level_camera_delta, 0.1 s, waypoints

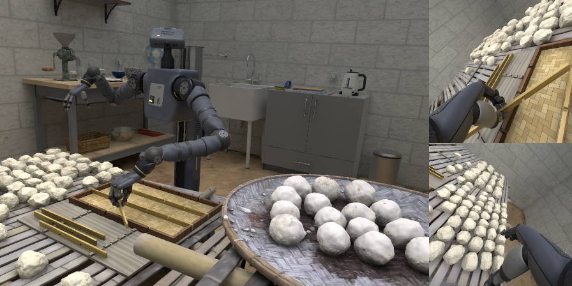R -737 302 1796, 0 100 0, -71 0 -71, 96, tips 15 -12 123, 21 106 124, 4 106 125, -13 107 122, -28 104 102. L -330 549 1150, -10 99 -6, 91 12 40, 1, tips 15 -39 124, 23 -55 125, 7 -55 125, -9 -41 58, -21 -40 53. Base. Camera 623, 1 25 97, 100 -6 0

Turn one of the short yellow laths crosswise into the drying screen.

R500499499t500500500 L570499518501536499499t502486495i499507497m499506497r500500499l500500500 B500500500
